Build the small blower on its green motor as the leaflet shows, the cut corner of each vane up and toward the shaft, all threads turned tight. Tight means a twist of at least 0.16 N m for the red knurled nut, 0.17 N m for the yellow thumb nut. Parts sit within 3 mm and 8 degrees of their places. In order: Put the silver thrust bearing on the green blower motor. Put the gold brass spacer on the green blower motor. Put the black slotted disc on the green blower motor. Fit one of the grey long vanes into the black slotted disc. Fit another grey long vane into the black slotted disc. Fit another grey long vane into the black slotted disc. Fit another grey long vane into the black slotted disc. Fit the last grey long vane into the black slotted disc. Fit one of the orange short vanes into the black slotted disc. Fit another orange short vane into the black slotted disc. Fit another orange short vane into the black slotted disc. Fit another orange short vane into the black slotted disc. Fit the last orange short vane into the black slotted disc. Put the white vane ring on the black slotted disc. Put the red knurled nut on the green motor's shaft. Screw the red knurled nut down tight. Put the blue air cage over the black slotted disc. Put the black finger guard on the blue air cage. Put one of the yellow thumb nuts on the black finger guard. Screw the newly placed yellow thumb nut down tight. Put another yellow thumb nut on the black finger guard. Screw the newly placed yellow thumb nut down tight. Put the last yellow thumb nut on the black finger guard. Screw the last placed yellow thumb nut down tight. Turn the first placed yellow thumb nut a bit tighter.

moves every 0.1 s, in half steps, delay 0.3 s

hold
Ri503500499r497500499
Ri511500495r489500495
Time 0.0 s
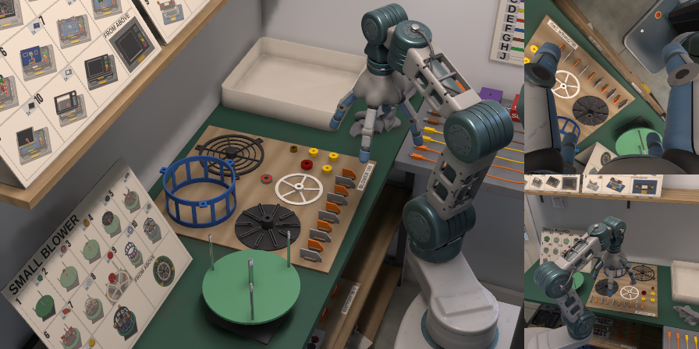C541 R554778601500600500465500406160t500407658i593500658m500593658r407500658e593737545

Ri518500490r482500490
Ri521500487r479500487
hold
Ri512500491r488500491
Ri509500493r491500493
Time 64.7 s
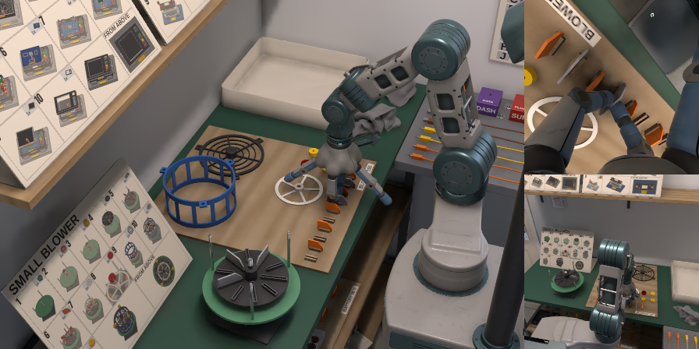C541 R536839620500600500465500406000t500491658i624500638m500510659r376500638e583725596

R475404439500562500500i493500505r507500505
R465414417499586498500
R458426404499600498500i496500503r506500504
R454432397497604499500i496500503r505500504
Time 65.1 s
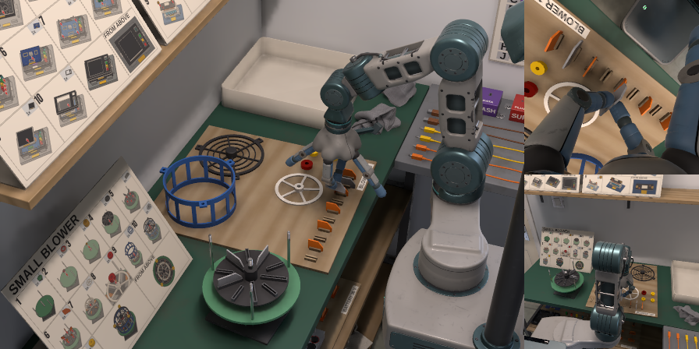C541 R533822613499600501441500419000t500492658i616500645m500509658r383500644e592722589

R456432396497604499500
R457430398497602499500
R456428401497604499500
R458428400497604499500
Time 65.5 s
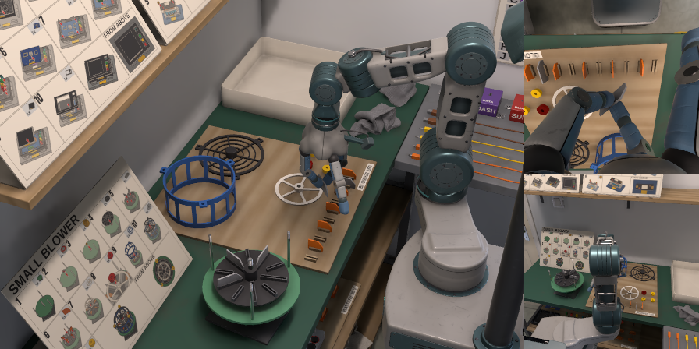C541 R524806592499600501402500481000t500492658i611500649m500509658r389500649e593722587

R455440395498604501500
R451456388498604501500
R451484383498604501500
R451512383497602504500
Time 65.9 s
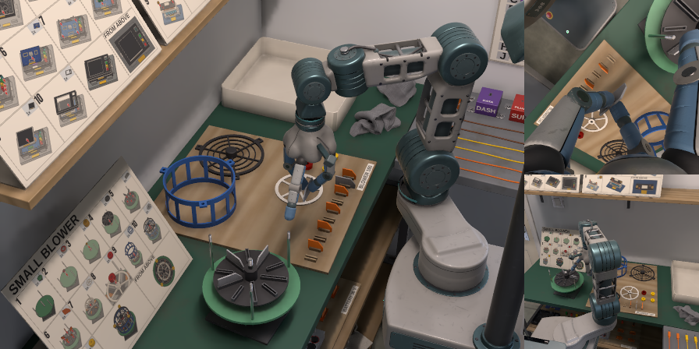C541 R514791571499600501417499555000t500492658i610500649m500509658r390500649e585722587

R454540388497600506500
R459564402497594506500
R471586427497572506500
R480596452497546506500
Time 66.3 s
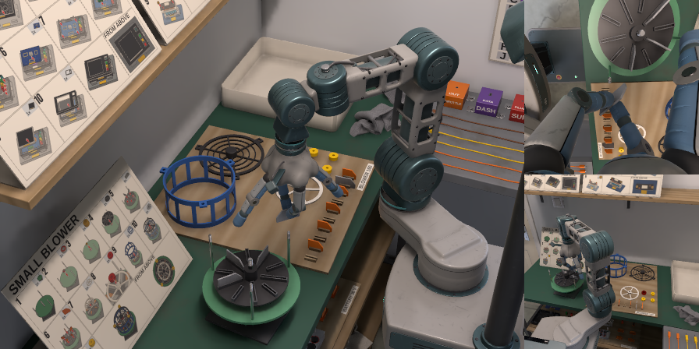C541 R503795544497600501487498599000t500492658i610500649m500509658r390500649e568722580

R492578477497522504500
R498554492
R500528500
hold
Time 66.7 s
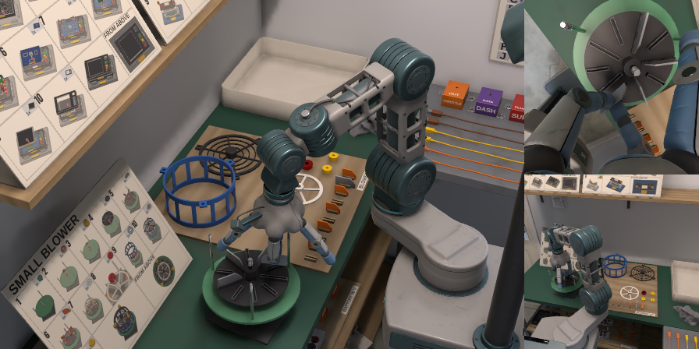C541 R499812535495600502517499599000t500492658i610500649m500509658r390500649e558722573

hold
R502500499498500501500
Re505514502
R500500500
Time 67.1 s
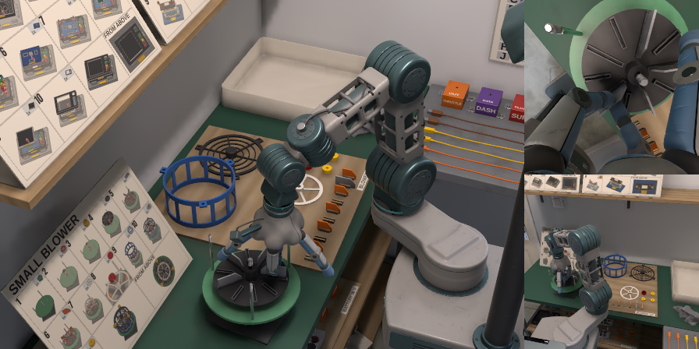C541 R499814535495600501516500599000t500492658i610500649m500509658r390500649e558722572

hold
R499502498503500501500
R501504497507500501500
R501506497
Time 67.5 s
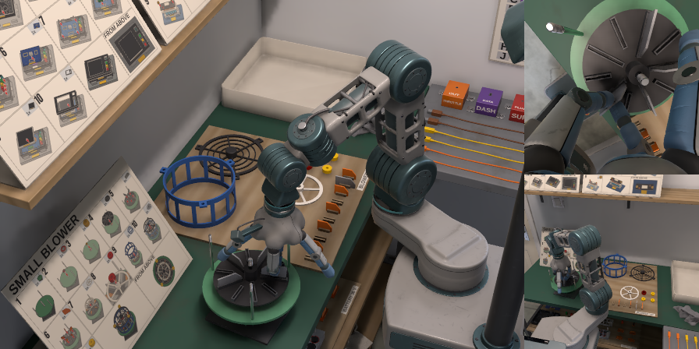C541 R499814535494600501517500599000t500492658i610500649m500509658r390500649e558722573

R500508500503500501500
R501506502
R503504501499500498500
R500504500499500494500
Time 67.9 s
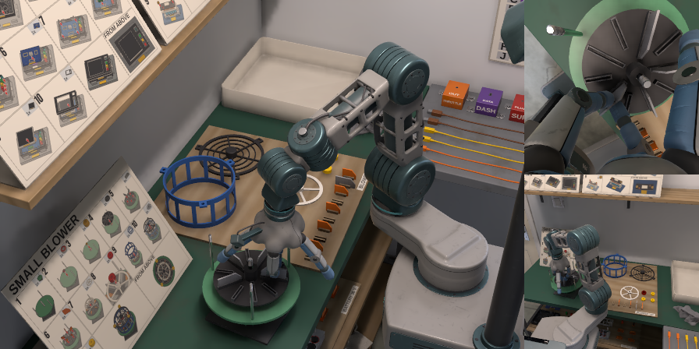C541 R499815535494600504517497599000t500492658i610500649m500509658r390500649e557723571

R496504500499500489500
hold
hold
hold
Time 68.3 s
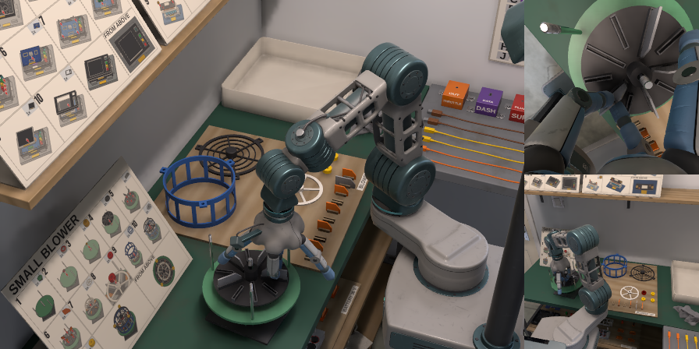C541 R499816535498600503516497599000t500492658i610500649m500509658r390500649e555723570

R501502502
R499506503t500504499m500493497
Rt500501500m500498499
R500502500t500499500m500501500
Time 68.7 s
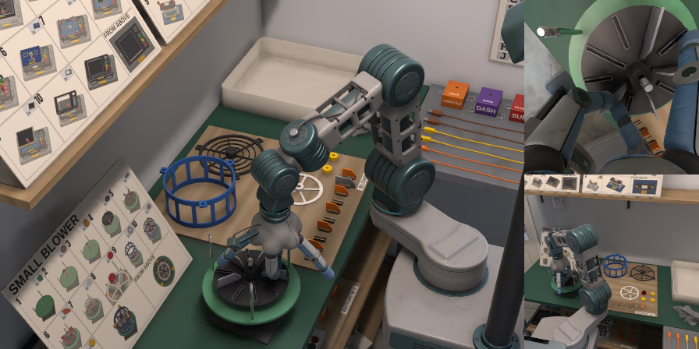C541 R499817535499600503516497599000t500492658i610500649m500509658r390500649e554723570

Rt500497499m500503499
Rt500495499m500505499
Rt500493499i507500495m500507499r493500495
Rt500496500i510500492m500504500r490500492
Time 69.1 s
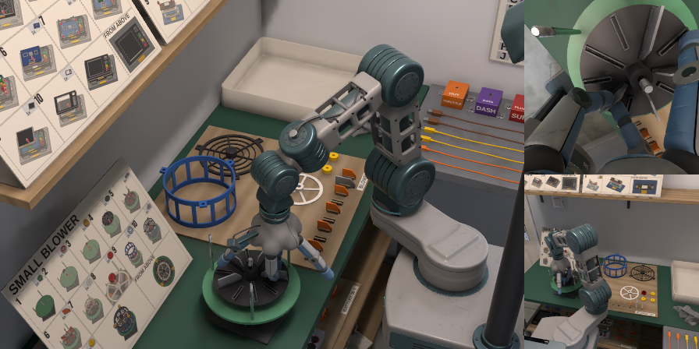C541 R499817535499600503516497599002t500490658i610500649m500511659r390500649e554723570

Ri511500491r490500492
R500498500i508500493r492500493
R500482500i505500496
R502462503r497500497
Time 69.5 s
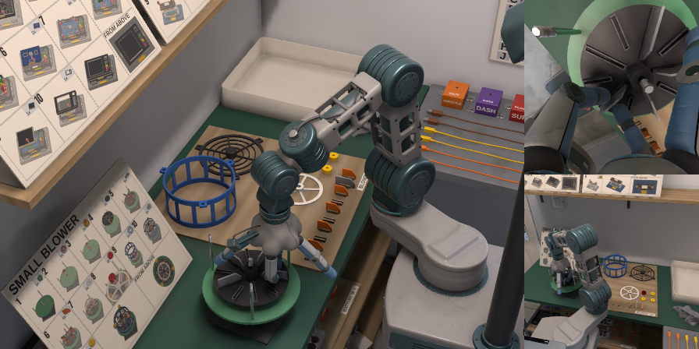C541 R499817535499600503516497599013t500484658i620500641m500516658r381500642e554723570

R506434515499500498500r498500498
R513416532
R524420560497502499500
R536438585497504499500
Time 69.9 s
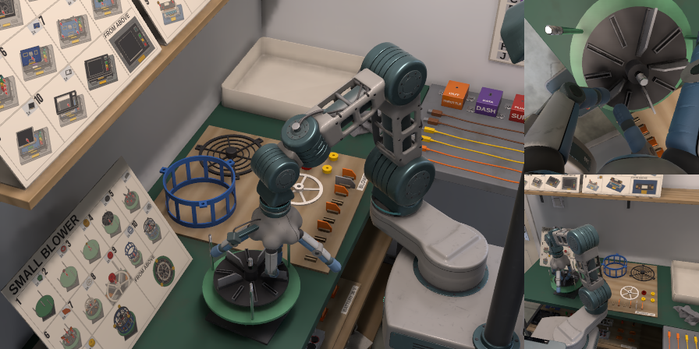C541 R500807537500600502516498599013t500484658i624500638m500516658r377500638e557722572

R544464606499506498500
R547486613499508498500i500500499
R548506615499508498500
R549518617499508498500
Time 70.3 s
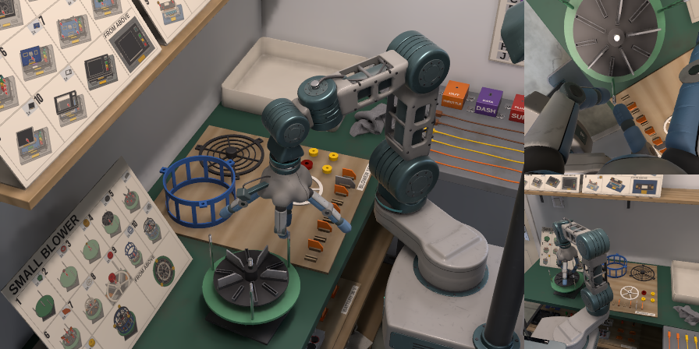C541 R506796553499600501519500598013t500484658i624500639m500516658r376500638e572722582

R548526615502508499500
R547532613502510499500i501500500
R546536612502510499500
R546538612502508499500
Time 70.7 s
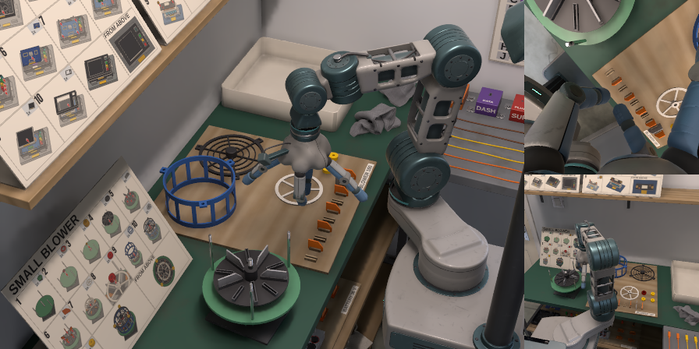C541 R517799577500600500524501597013t500484658i623500638m500516658r376500638e588723586

R546536612502508499500
R547532613502510499500e510494506
R547534613502508499500
R546538612503506501500
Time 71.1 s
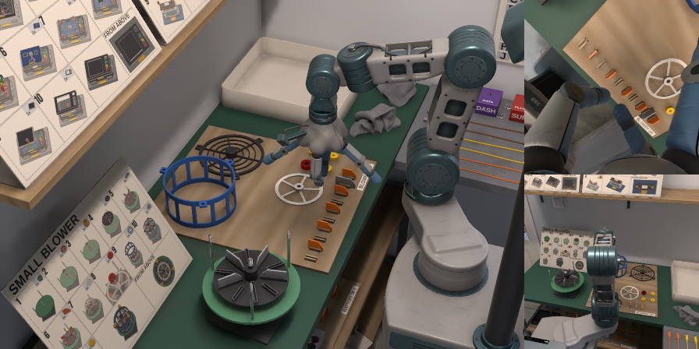C541 R527807601500600499530501595013t500484658i624500638m500516658r376500638e594722585

R543548605
R539562595
R529578573
R517586548
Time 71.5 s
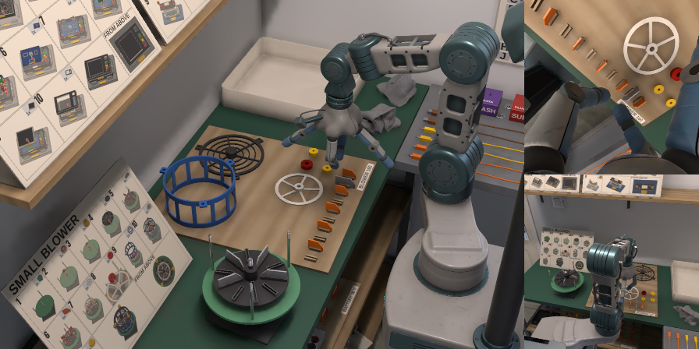C541 R537815625500600499535500594013t500484658i624500638m500516658r376500638e593722589

R507572521
R501550506
R500526500
hold
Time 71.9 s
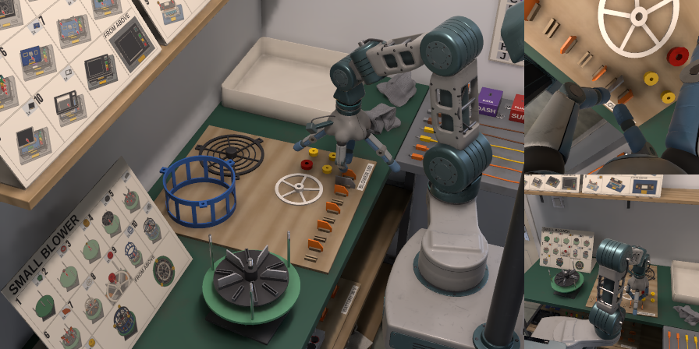C541 R542832636500600499535500594013t500484658i624500638m500516658r376500638e585724598

hold
R497498499500500500500
R497500499
hold
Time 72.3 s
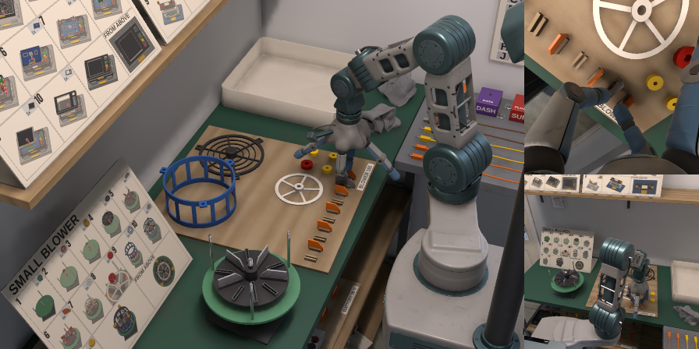C541 R542835636500600500535500594013t500484658i624500638m500516658r376500638e584724599

R498512501
R498522501
R498528501
R500526500
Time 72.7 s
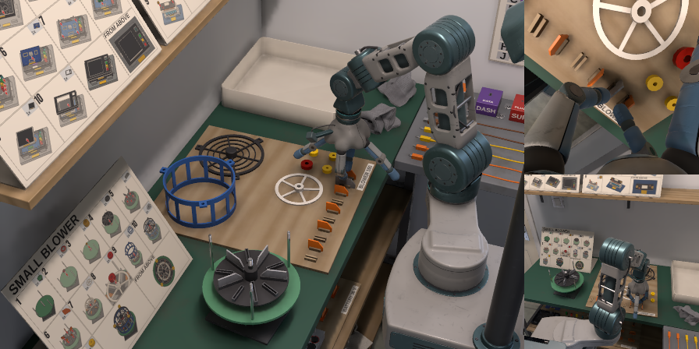C541 R542836636500600500535500594013t500484658i624500638m500516658r376500638e583724599

R502516499
Rt500506500m500494500
hold
Rt500506499m500494499
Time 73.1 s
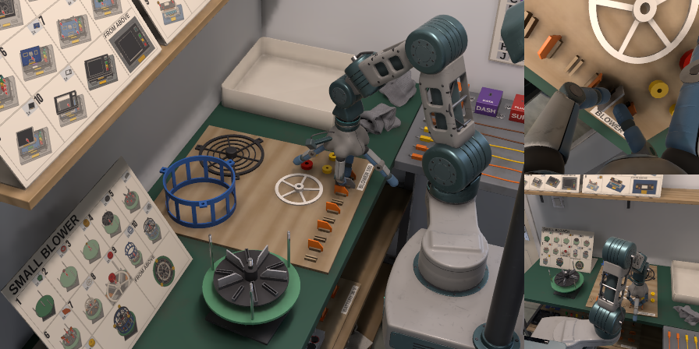C541 R542841636500600500535500594013t500484658i624500638m500516658r376500638e580725602

Rt500506499m500494499
R497496499t500503499i499500501m500496498r500500501
R497482499t500503498i497500503m500494497r503500503
R496462493i495500505r506500505
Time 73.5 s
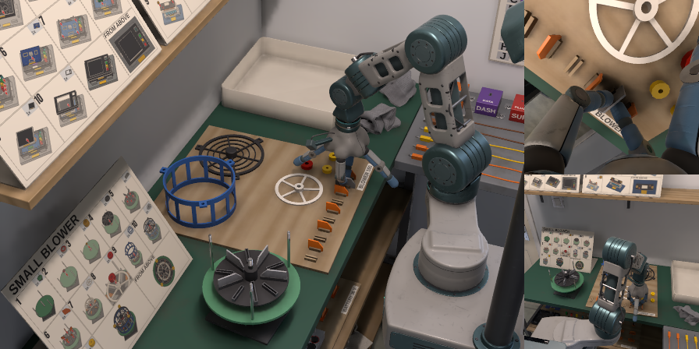C541 R542841636500600500535500594000t500491658i624500638m500510658r376500638e580725602

R486444467t500504498i494500505m500493497r507500506
R471434436i495500504r507500505
R457436412500492500500i496500503r507500505e532490455
R449444398499480498500i495500504r507500505
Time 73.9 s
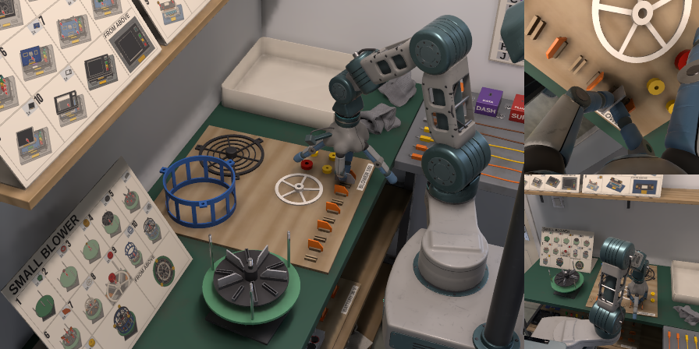C541 R540834633500600500535500594000t500491657i620500642m500510658r381500642e584723597

R447450390499456498500i495500504
R445452386497432499500
R447452385497420499500i499500500r502500501
R448452387497416499500
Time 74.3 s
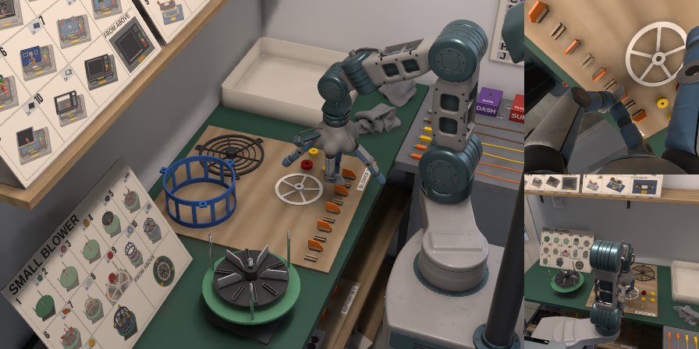C541 R530821613500600501519499598000t500491657i614500647m500509658r389500648e589722588

R446450388499414498500
R446448388499414498500i497500502
R446448388497414499500
R446452388497416499500
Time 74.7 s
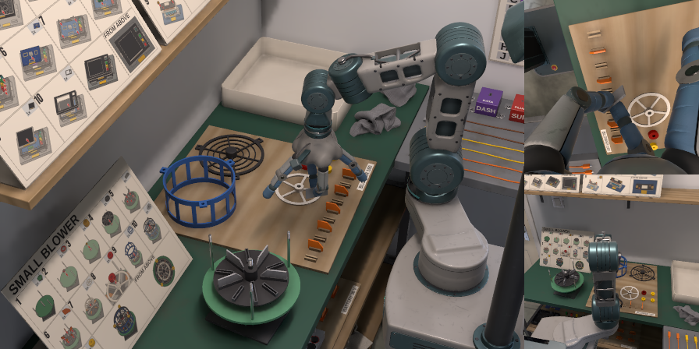C541 R518809586500600501452499588000t500491657i613500647m500509658r391500649e587722587

R445460386500416500500
R444470384502416499500
R444482380502416499500
R444496380503420498500
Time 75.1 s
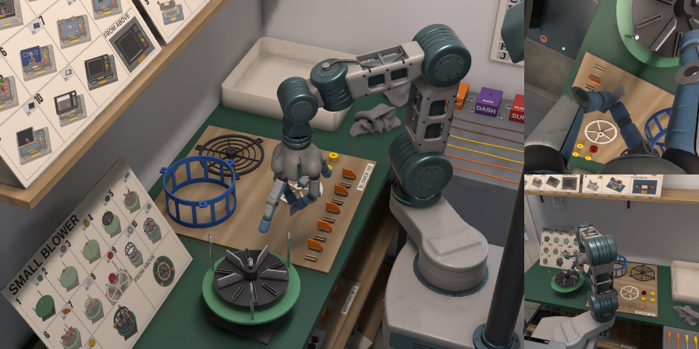C541 R506799561500600501409499542000t500491657i610500649m500509658r391500649e576722584

R445514382504438500500
R446530388504460500500
R458550409503480501500
R469564433502494503500
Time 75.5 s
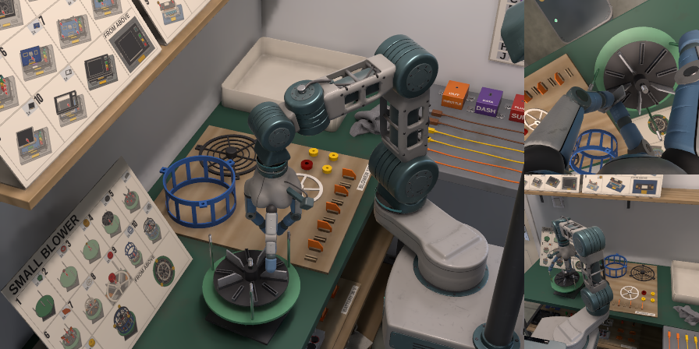C541 R495799539500600504400501495000t500491657i609500649m500509658r391500649e557722573

R483560466e467518470
R494548490
R500528504
hold
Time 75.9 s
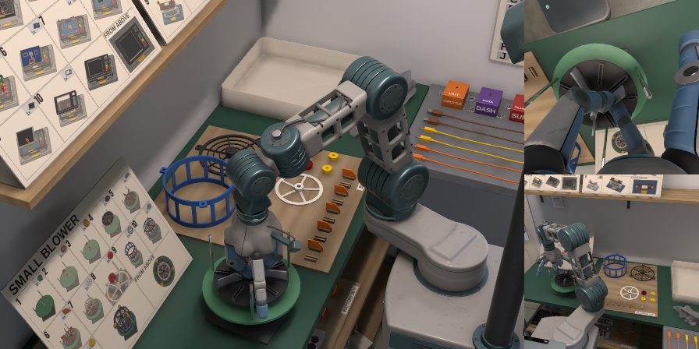C541 R488810524500600506401501485000t500491657i609500649m500509658r391500649e544726561

R501500502500500500500
hold
hold
R501502502498500505500
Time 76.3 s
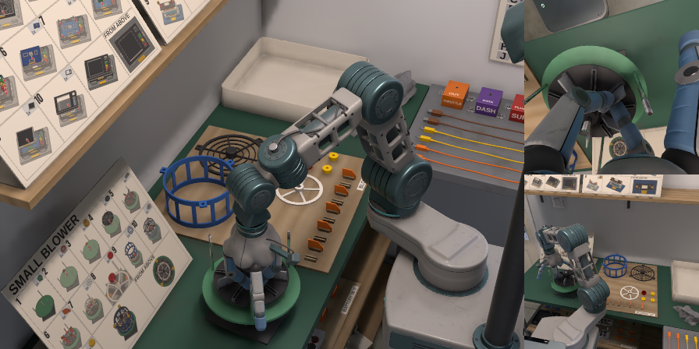C541 R488814524499600506401500485000t500491657i609500649m500509658r391500649e544726561

R502504503498498508500
R502506503
R500510500
R501508497
R501504497498500501500
